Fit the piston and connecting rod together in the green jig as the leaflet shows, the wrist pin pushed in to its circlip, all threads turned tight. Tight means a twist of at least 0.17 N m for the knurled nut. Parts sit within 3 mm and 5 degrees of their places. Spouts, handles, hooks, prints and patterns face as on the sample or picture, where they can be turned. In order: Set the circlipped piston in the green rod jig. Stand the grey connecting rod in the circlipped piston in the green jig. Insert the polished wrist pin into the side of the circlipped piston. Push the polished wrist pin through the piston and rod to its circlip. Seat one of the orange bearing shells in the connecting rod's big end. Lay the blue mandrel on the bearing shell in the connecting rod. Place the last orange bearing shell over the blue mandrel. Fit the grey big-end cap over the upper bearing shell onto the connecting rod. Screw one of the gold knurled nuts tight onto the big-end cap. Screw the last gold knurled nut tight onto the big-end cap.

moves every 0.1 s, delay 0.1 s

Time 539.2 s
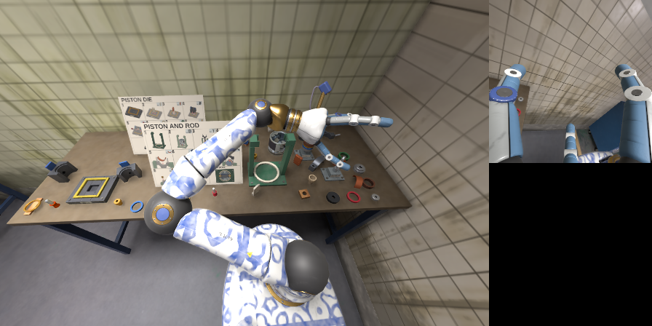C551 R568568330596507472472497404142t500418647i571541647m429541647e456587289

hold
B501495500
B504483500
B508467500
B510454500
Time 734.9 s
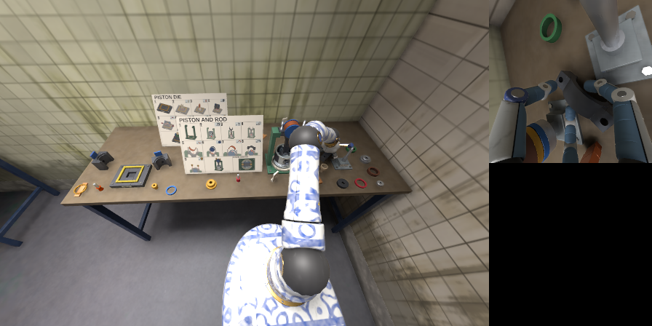C551 R625674423547578541440562450043t500471647i527515647m475515647e545587346

Rt500513500i490494500m511494500
Rt500506500i500500499m500500499
Rt500502499i496499498m505498498
Rt500504497i490496496m510496495
Rt500509495i483492493m517491492
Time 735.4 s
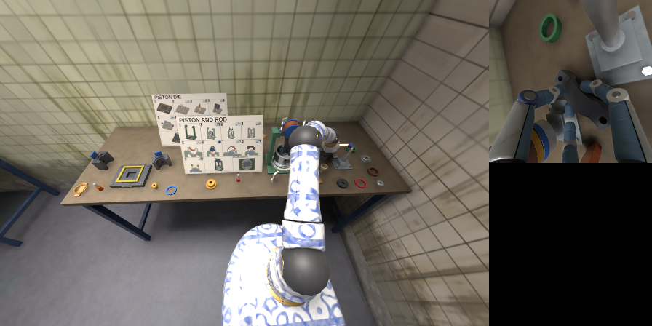C551 R625674423547578541440562450031t500482647i524513647m478512647e545587346

Rt500512494i479489490m521489489
Rm521490490
R500498500t500504498
hold
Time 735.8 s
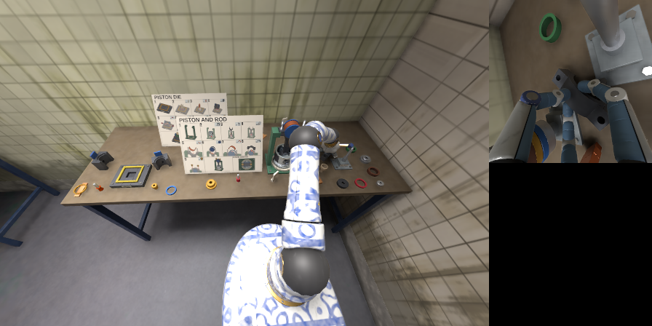C551 R625674423547578541440562450019t500493641i523508646m479506646e545588346

Ri479494491
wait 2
Rm520495491
Rt500501500
R500497500
hold
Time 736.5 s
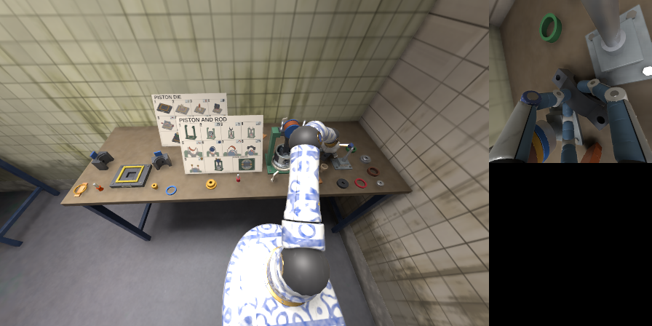C551 R625674423547578541440562450020t500492642i523508646m479506646e545588346

Rt500501499
Ri479495491
hold
R499497499m521495490
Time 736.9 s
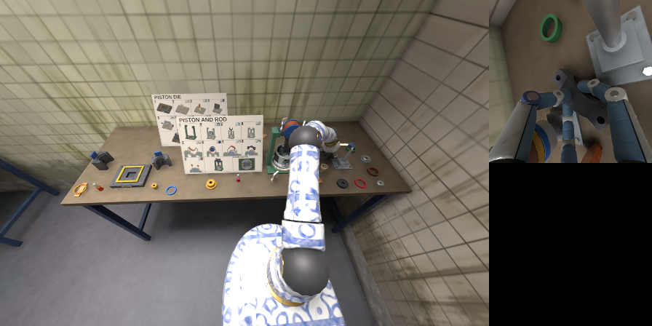C551 R625674423547578541440562450020t500492641i523508646m479506646e545587346

R499489499
R498478499500501500500
R495464498500503501500e490482495
R492454498500505502500
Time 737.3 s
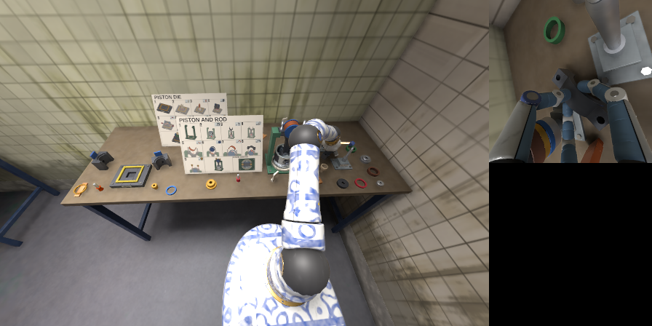C551 R624668423547578541440562450020t500492641i523508646m479506646e542583345

R488448497499507502500
R485447497499508501500
R483446497499508501500
R483447496499508502500
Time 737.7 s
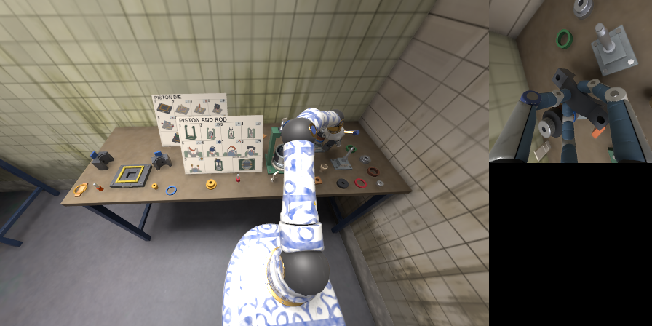C551 R619647422549580536434560456020t500492641i523508646m479506646e533576342

R484447496499509502500m521496490
R483447497499509501500
R482447497499508501500
R482447497499508501500
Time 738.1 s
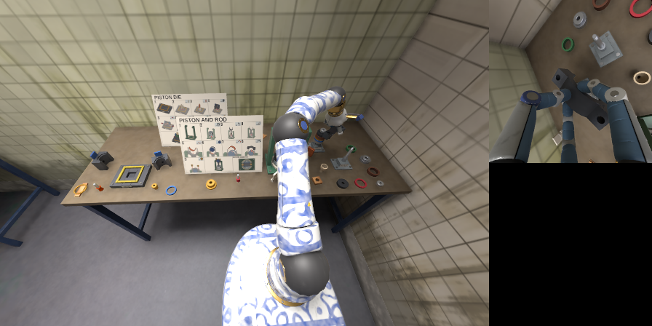C551 R612625420551581529427558464020t500492641i523508646m479506646e527571339

R479449496499509501500e494499499
R474452495499510501500i479495491e491502500
R465459493499509501500
R460466491499509501500m522496490
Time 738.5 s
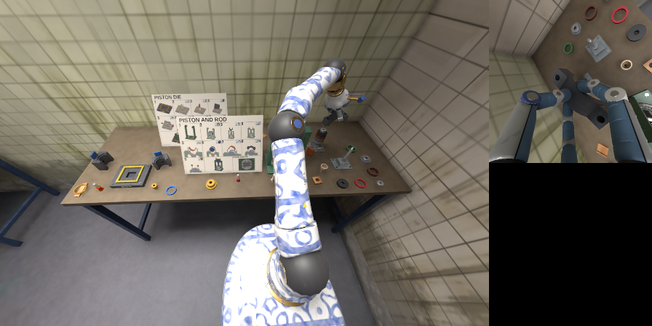C551 R602605417553582521422557473019t500492641i523508646m479506646e523570338

R454474490499509501500e477501496
R450480490499509500500
R448487489499509500500
R448489488499509501500
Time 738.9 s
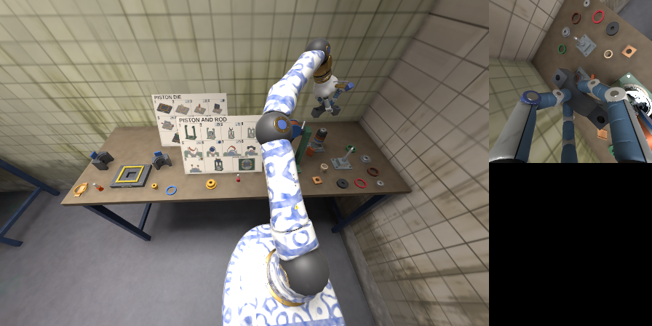C551 R583595413554583514419556482019t500493641i523508646m479507646e512569335

R448491487499509501500
R449492489499508500500
R456496490499508500500t500500501
R465501492499507500500i478496491
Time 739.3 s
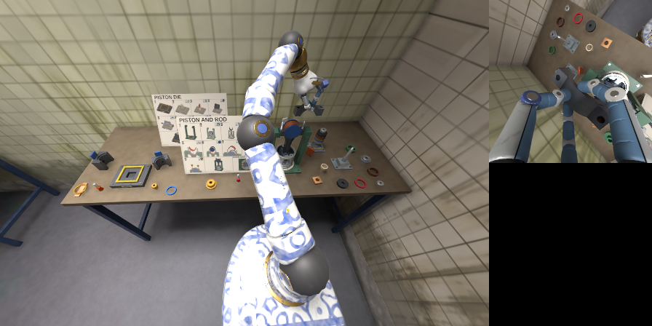C551 R562592408555583507417555492019t500493641i523508646m480507646e502570332

R479507495499504500500
R490511497499502500500t500500499
R497508499
Ri478495490
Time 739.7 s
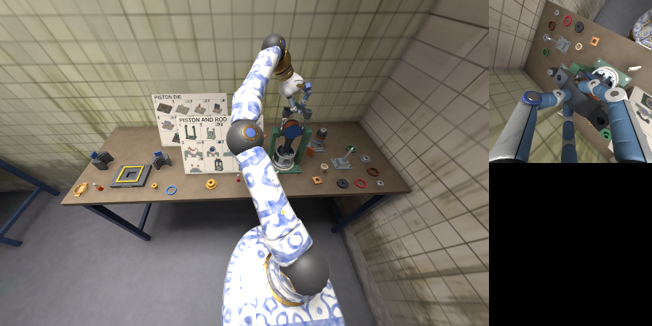C551 R554595406556583503417556496020t500492642i523509647m479507646e497572331

hold
Rm522497490
Rt500501500i480493491m520494491
hold
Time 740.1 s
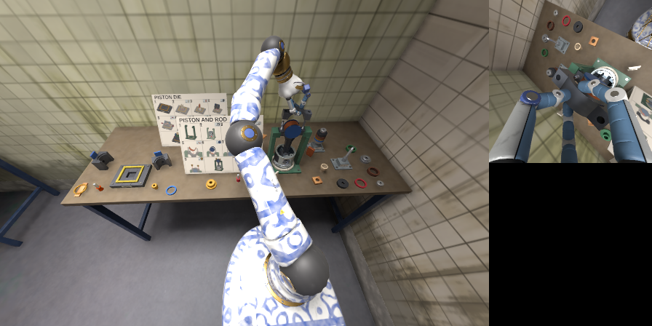C551 R554595406555583503417555496020t500492641i523509646m479507646e497572331

hold
hold
hold
R501500499
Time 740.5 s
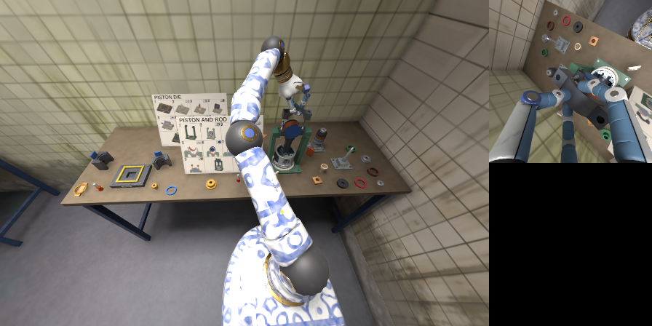C551 R554595406555583503417555496020t500492641i523508646m479506646e497572331

Rm520495491
Rt500502499
hold
hold
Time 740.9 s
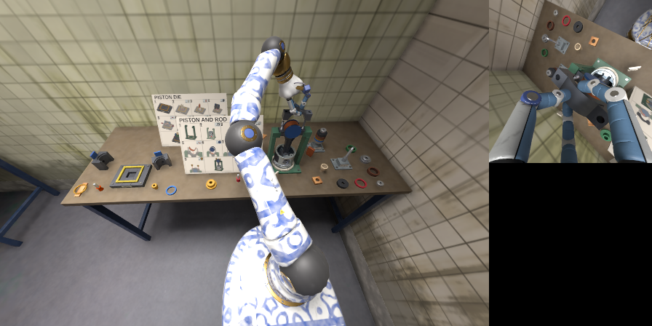C551 R554596406555583503417555496019t500493641i523508646m479506646e497572331

R497503501498497499500t500501499
R495507502496495499500i479494491
R496506501497496499500
hold
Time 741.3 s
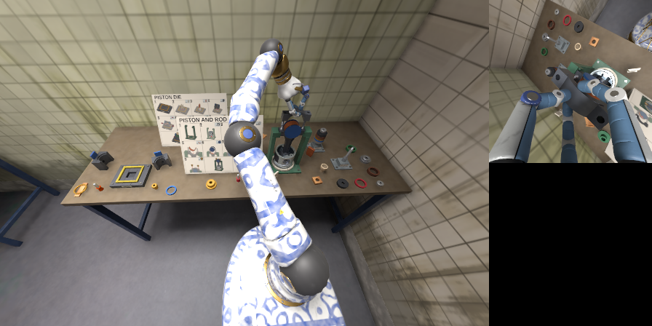C551 R553598406556583503418556490019t500493641i523508646m479506646e496573331

Rm520496491
hold
hold
R500500500
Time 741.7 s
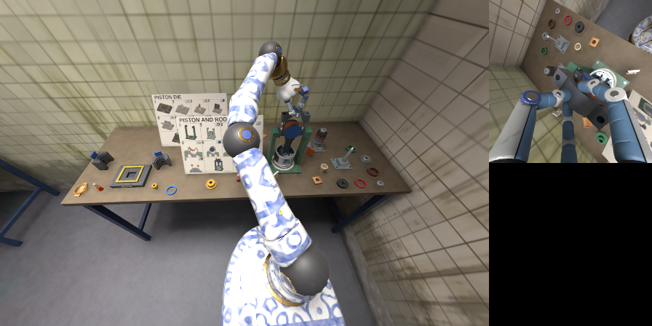C551 R553598406556583503418556490019t500493641i523508646m479506646e496573331

R500502500
R500504500499501500500
R500504499
R500504499500500500500m521496491
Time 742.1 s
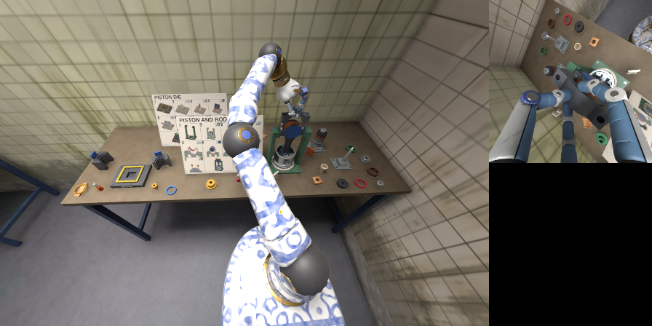C551 R553600406557582502418556490019t500493641i523508646m479506646e496574331

R500504499i479495491
R500505499
R500505500
R500504500
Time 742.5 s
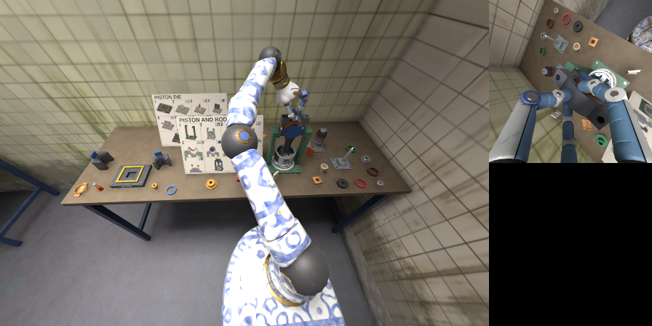C551 R553603406556582502418556490019t500493641i523508646m479506646e494575331

R500504500
R500505499
R499505499
R499504500
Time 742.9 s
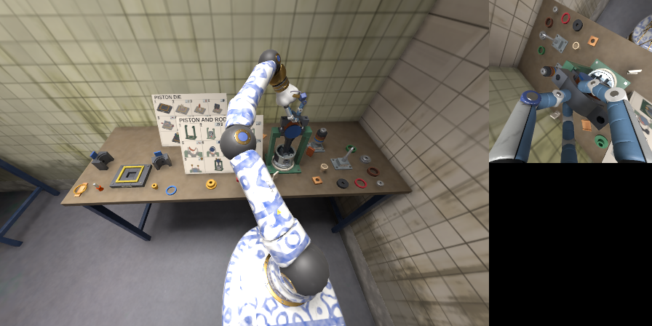C551 R553605406556583502418556490019t500493641i523508646m479506646e493576331

R500504500
R501504499
R500504499
R499504500
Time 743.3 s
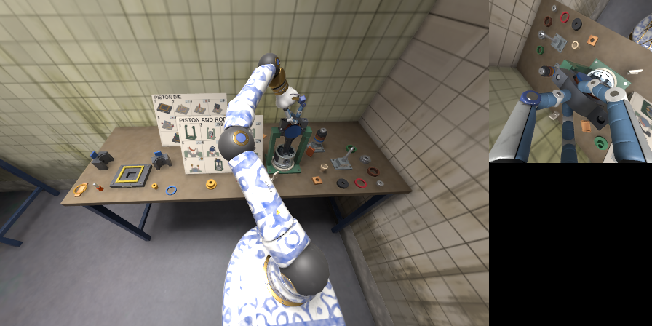C551 R553607406556582502418556490019t500493641i523508646m479506646e492577330

R500504500
R500504499m521497490
R500505499
R500506500t500501500
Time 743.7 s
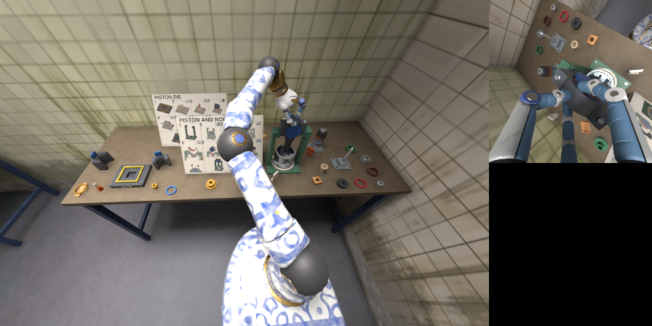C551 R553609406557582502418557490019t500492641i523508646m479506646e491577331

R500498500i479496491m521498491
hold
hold
hold
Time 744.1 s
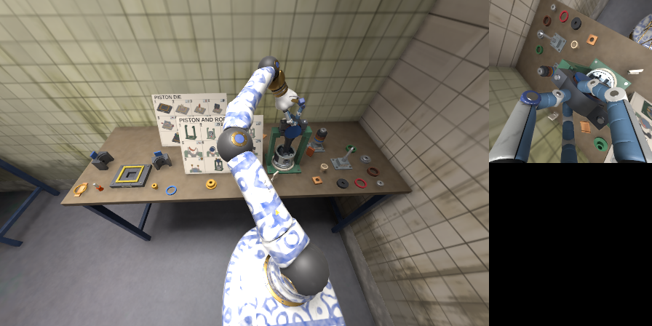C551 R553609406557582502418556490019t500492641i523508646m480506646e491577330

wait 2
R500500500i489498496m511498496
Rt500499500i499500500m501500500
Ri501500500m499501500
Rt500498500i501501500m499501500
Rt500497501i501501500m499501500
Rt500496501i502502500m498502500
Rt500485503i506507500m493507500
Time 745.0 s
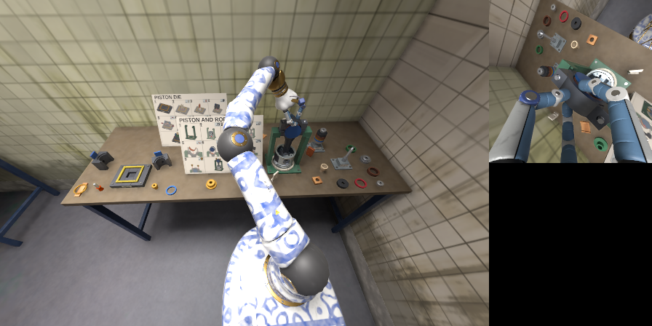C551 R553609406556582502418556490024t500490641i525509647m477507646e492577331

Rt500482504i506508500m492509500
Rt500484503i506508500m492510500
Rt500490502i503506500m499505500
Ri499501500
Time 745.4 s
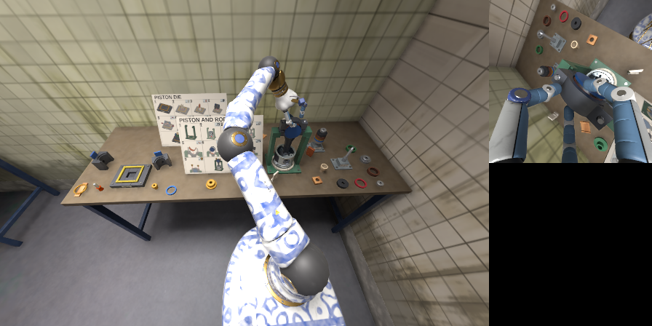C551 R553609406556583502418556490049t500472645i531516647m470516646e492577331

Rt500497501i497499500
R500495500t500503501i496498500m504498500
R500487500i496498500
R501485500500500504500t500505500i496498500m504498500
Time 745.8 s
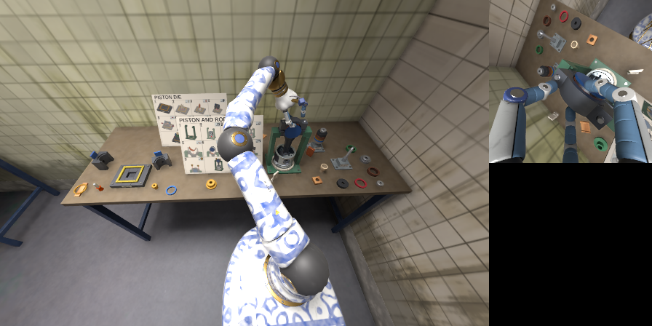C551 R553608406556582502418556490047t500470647i528516647m473516646e493576331

R501490499500500511500t500505500i496498500m504498500
R501496499500500516500t500505500i496498500m504498500
R501499500500500518500t500505500i496498500m504498500
R501500500500500519500t500505500i496498500m504498500
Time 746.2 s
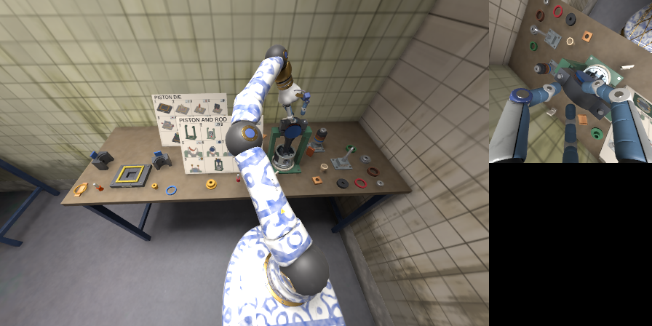C551 R553604406542591502410542490036t500476647i524514647m477513646e501570332

R501500500499500519500t500505500i496497500m504498500
R501500499499500519500t500505500i496497500m504498500
R501500500500500519500t500505500i496497500m504498500
R501500500500500517500t500505500i496498500m504498500
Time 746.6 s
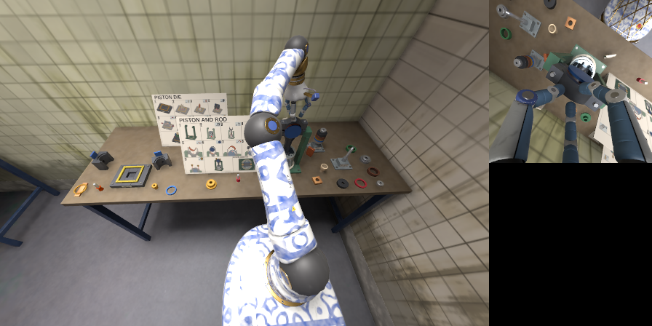C551 R552604406516599501402516489025t500482647i519511647m481511646e514567334

R501500500500500513500t500505500i496498500m504497500
R501500499500500508500t500505500i495498500m504497500
Rt500505500i496498500m504497500
Rt500505500i495497500m504498500
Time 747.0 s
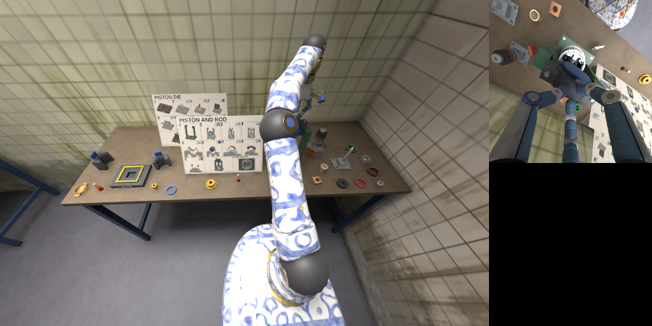C551 R552604406500600501401500489014t500489647i515509647m486508646e520566335

Rt500505500i495497500m504498500
Rt500505500i495497500m504498500
Ri495497500m504497500
Ri495497500m504497500
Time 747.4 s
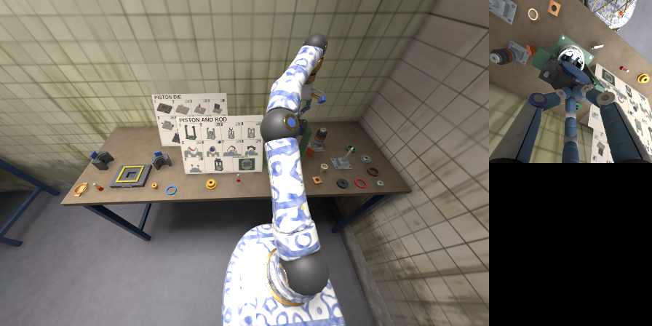C551 R552604406500600501401500489003t500494647i509506647m490506647e520566335

R500501500i495497500m505497500
R500503500i495497499m505497499
R500504500t500505498i494497497m505497498
R500506501t500506497i494496496m505497496
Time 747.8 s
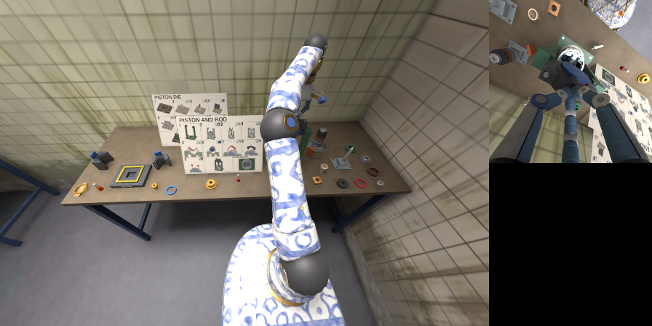C551 R552605406500600501401500489000t500493648i507504648m492504648e519566335

R500508501500500501500
R500509501i494497497m505497497
R501511502t500511494i488493493m512494493
R500512502t500522485i474485479m526485480
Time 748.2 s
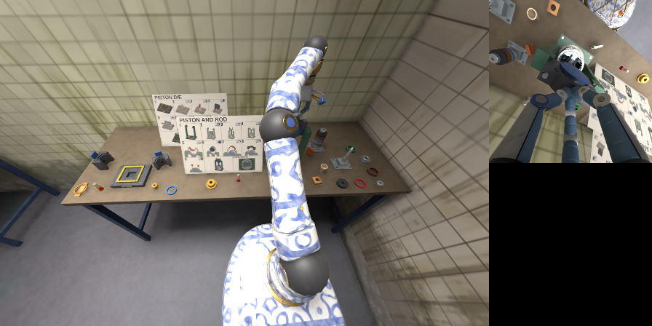C551 R552605406500600501401500489000t500494647i507504647m493504646e519566335

R500513502t500532475i463479463m536479464
R500513503t500532475i463478462m536479463
R500514503
R500514502
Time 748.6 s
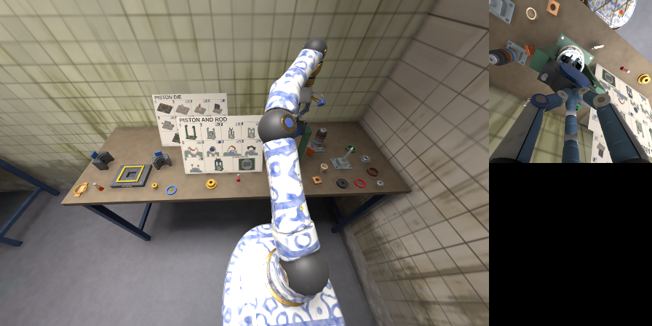C551 R552607406500600501401500489000t500496646i505504646m495504645e518566336

R500514502
R500516503
R500517503
R501501503500500500500
